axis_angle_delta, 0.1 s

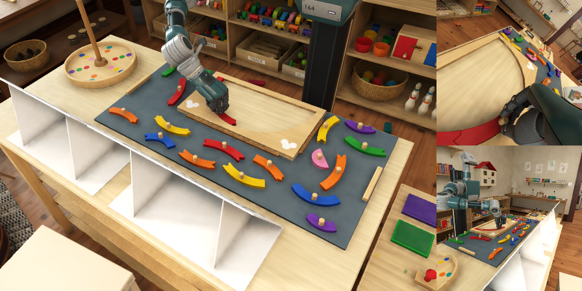R 514 -124 44, -2 1 -100, -8 100 1, 4, tips 12 36 125, 25 58 127, 6 53 124, -10 41 63, -22 39 56. Base. Camera 1186 395 780, -54 -42 -73, -57 82 -6

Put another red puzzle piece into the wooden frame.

position: 0.0 0.0 -0.1; gripper: 0.7; thumb: 0.0 -0.2 0.0; index: 0.0 0.2 0.0; middle: 0.0 0.2 0.0; ring: 0.0 0.0 0.0; little: 0.0 0.0 0.0
base: 0.0 0.0 0.0
